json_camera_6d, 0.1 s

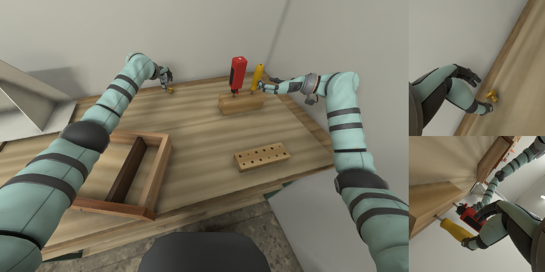R 229 -199 522, -49 -55 67, -86 40 -30, 48, tips 13 9 105, 18 69 105, 4 69 105. L -174 -250 675, 5 41 91, -21 90 -39, 49, tips 13 -7 105, 20 -69 106, 5 -68 105. Base. Head 0 42. Camera 464, 0 -60 -80
{"right": {"position": [0.229, -0.199, 0.522], "rotation": [0.102, 0.732, 0.673, -0.864, 0.401, -0.305], "gripper": 0.048, "thumb": [0.013, 0.009, 0.105], "index": [0.018, 0.069, 0.105], "middle": [0.004, 0.069, 0.105]}, "left": {"position": [-0.174, -0.250, 0.675], "rotation": [0.976, 0.172, -0.134, -0.212, 0.897, -0.389], "gripper": 0.049, "thumb": [0.013, -0.007, 0.105], "index": [0.020, -0.069, 0.106], "middle": [0.005, -0.068, 0.105]}, "base": [0.000, 0.000, 0.000], "head": [-0.001, 0.732]}

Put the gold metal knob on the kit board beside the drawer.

{"right": {"position": [0.222, -0.207, 0.532], "rotation": [0.103, 0.733, 0.673, -0.865, 0.400, -0.302], "gripper": 0.048, "thumb": [0.013, 0.009, 0.105], "index": [0.018, 0.069, 0.105], "middle": [0.004, 0.070, 0.105]}, "left": {"position": [-0.174, -0.247, 0.687], "rotation": [0.976, 0.173, -0.133, -0.212, 0.896, -0.390], "gripper": 0.034, "thumb": [0.014, -0.022, 0.104], "index": [0.019, -0.060, 0.105], "middle": [0.005, -0.059, 0.103]}, "base": [0.000, 0.000, 0.000], "head": [-0.001, 0.732]}
